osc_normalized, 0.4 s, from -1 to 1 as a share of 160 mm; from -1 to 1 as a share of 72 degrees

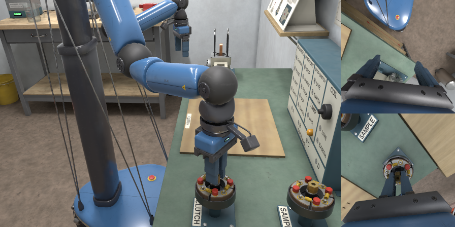R 436 -571 131, 0 0 -100, -54 -84 0, 18. L 259 284 154, 0 0 -100, -44 90 0, 94. Base. Camera 438 -1113 593, -16 86 -48, 99 15 -5

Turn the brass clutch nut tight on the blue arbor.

[-0.005, 0.002, 0.000, 0.000, 0.000, 0.000, 0.29, 0.000, 0.000, 0.000, 0.000, 0.000, 0.000, -1.00, 0.000, 0.000, 0.000]
